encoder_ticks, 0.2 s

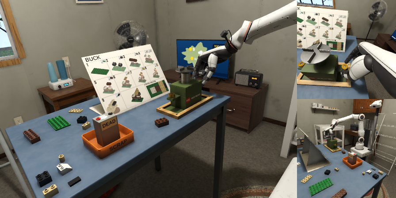R joints 29 -1 109 32 54 -44, 611 -102 97, 13 47 -87, 97 -25 1, 16, tips 21 40 177, 22 94 179, 9 60 99, -14 58 89, -31 56 79. Torso joints 251. Base. Camera 70 690 398, 71 -60 -37, -67 -74 -9
2373,2039,3289,2417,2666,1546,16,21,40,177,22,94,179,9,60,99,-14,58,89,-31,56,79,251,0,0,2048

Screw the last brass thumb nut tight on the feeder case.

2401,2154,3159,2376,2890,1301,16,20,40,177,22,93,179,9,60,102,-14,57,93,-30,57,81,251,0,0,2048
